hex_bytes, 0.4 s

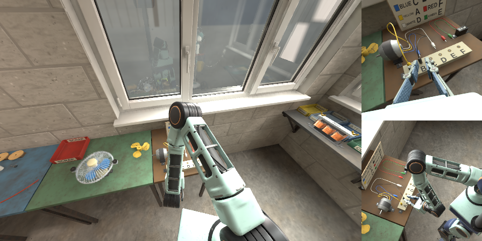R -25 750 364, 3 62 78, 100 -5 0, 23. Base. Camera 1581, 0 68 73, 100 0 0

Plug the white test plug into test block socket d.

8B596D850847463771D56800800800
